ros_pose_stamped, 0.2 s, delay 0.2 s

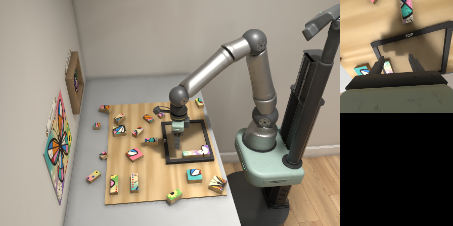R 456 121 77, 1 0 -100, -16 -99 0, 68. Base. Camera 597 1153 1066, -8 -77 -63, -100 10 1
pose: {position: {x: 0.4556, y: 0.1214, z: 0.0766}, orientation: {x: -0.997, y: 0.080, z: -0.003, w: 0.000}}
gripper: {position: 0.0681}
base: {forward: 0.0000, left: 0.0000, turn_left: 0.000}

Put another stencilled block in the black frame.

pose: {position: {x: 0.5391, y: 0.0595, z: 0.0772}, orientation: {x: -0.971, y: 0.238, z: -0.003, w: -0.001}}
base: {forward: 0.0000, left: 0.0001, turn_left: 0.000}
